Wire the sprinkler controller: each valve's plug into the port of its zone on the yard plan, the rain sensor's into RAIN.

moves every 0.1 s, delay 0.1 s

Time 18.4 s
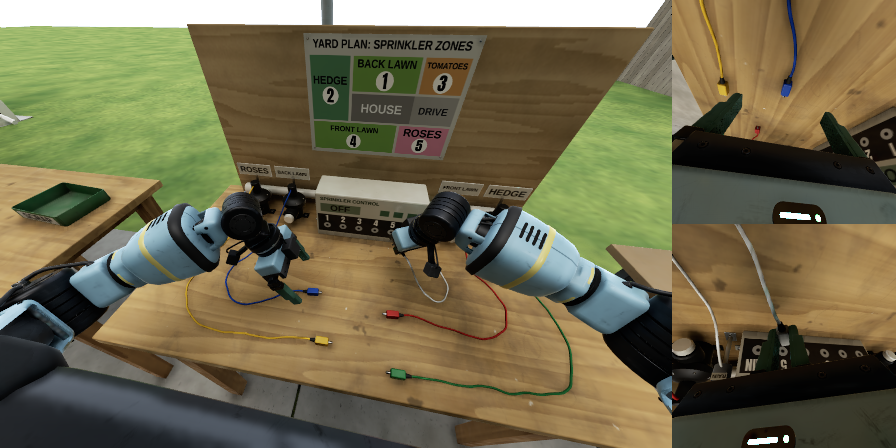C543 R544616351489591540403500475015e605572276 L480615329541591498505500600110e392581292

R513505510501518500500
R512506510500518500500
R511506510500517500500
R509506511500515500500e491499506
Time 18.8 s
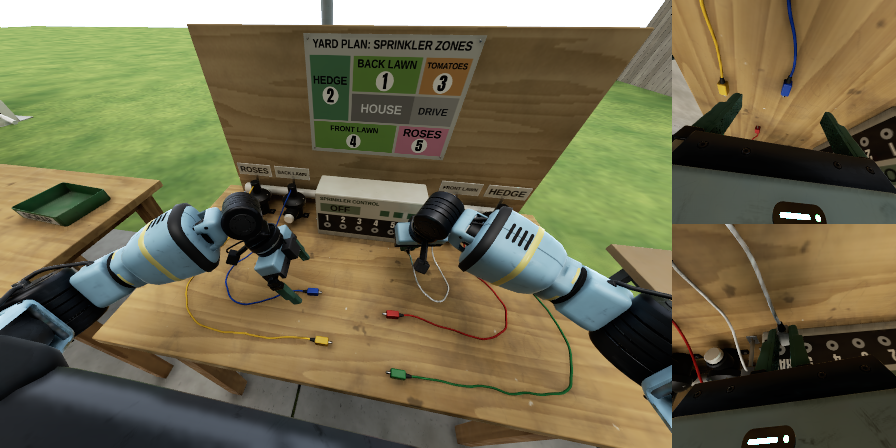C543 R550618356501591541400500503015e603573277 L480615329541591498505500600110e392581292

R506507511500512500500
R504505508
R502503504500502500500
hold
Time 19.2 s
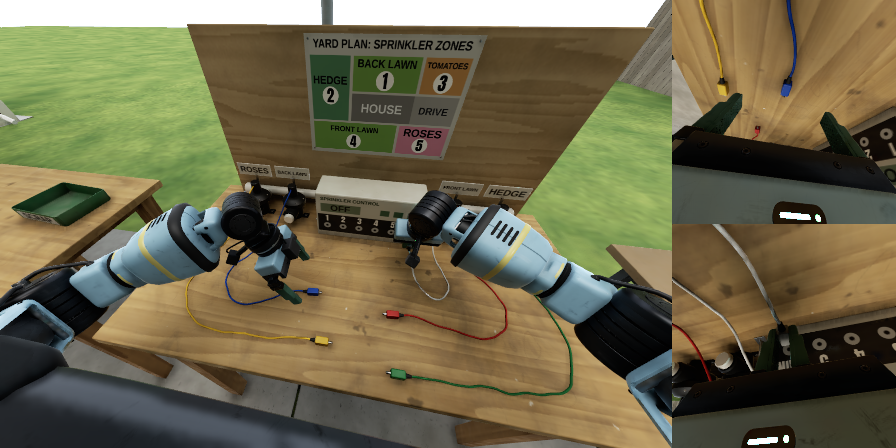C543 R553621360507591540402500517015e599573279 L480615329541591498505500600110e392581292

hold
hold
R500500500
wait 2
R501501503
R501501506
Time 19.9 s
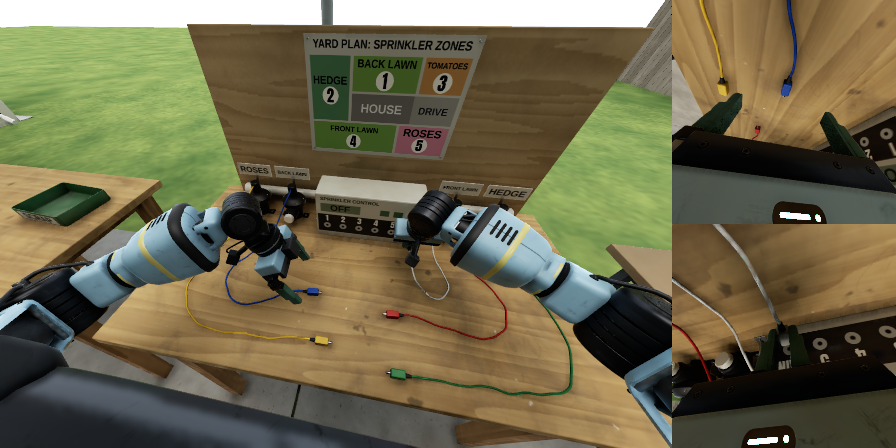C543 R553621360507591540402500518015e599573279 L480615329541591498505500600110e392581292

R501500507
R501500506
R501500506
R501500506
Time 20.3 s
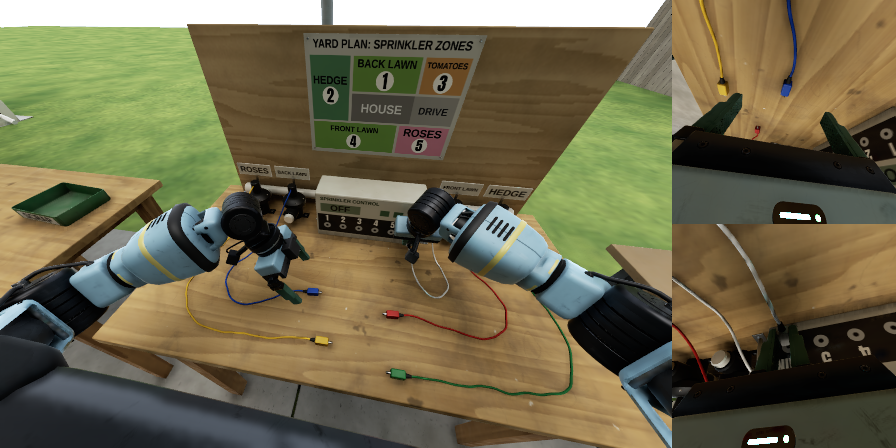C543 R553621363507591540402500518015e597573280 L480615329541591498505500600110e392581292

R501500506
R501500507
R502500509
R503500511
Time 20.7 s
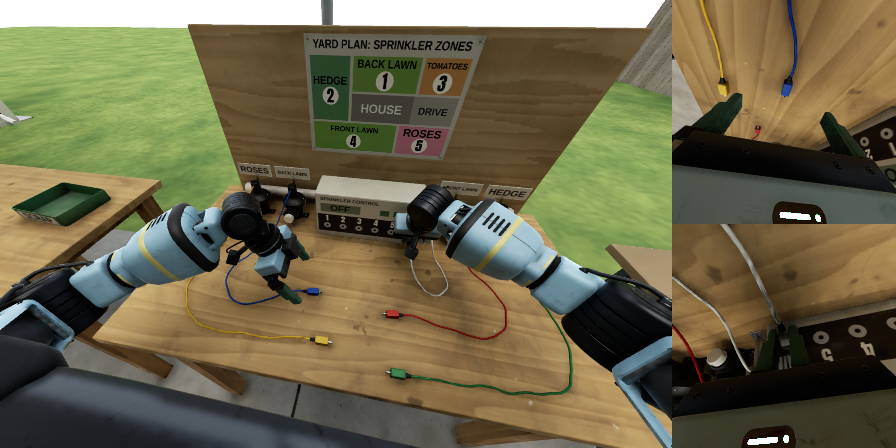C543 R553621366507592540402500518015e595573282 L480615329541591498505500600110e392581292

R503500513
R503500513
hold
hold
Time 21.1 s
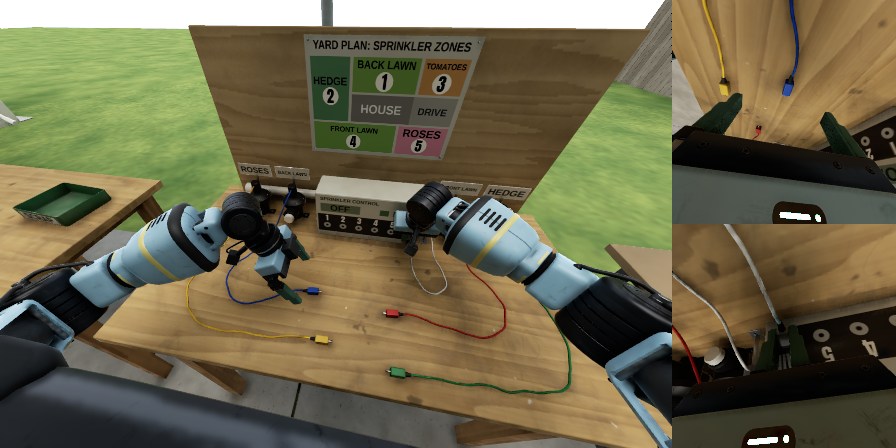C543 R554621368507592539402500518015e594572284 L480615329541591499505499600110e392581293

hold
R502500504
R500501498
R499501497
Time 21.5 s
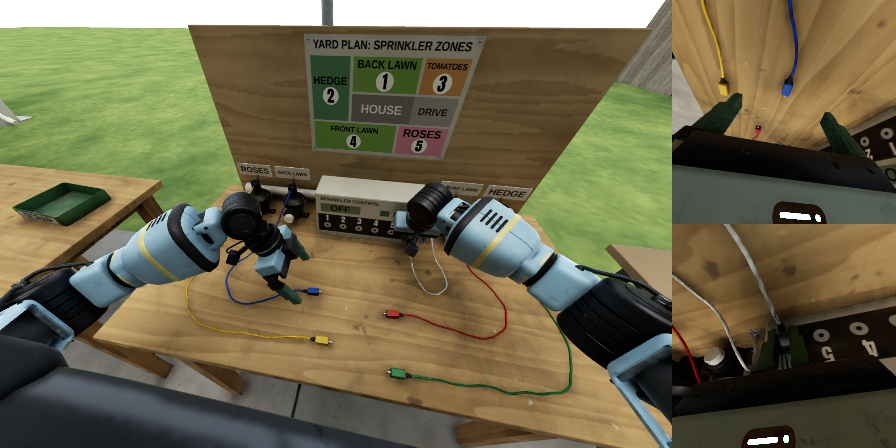C543 R554621367507592540402500518015e594572282 L480615329541591498505500600110e392581292

hold
hold
hold
R499500498499500500516 L501510499500501500460
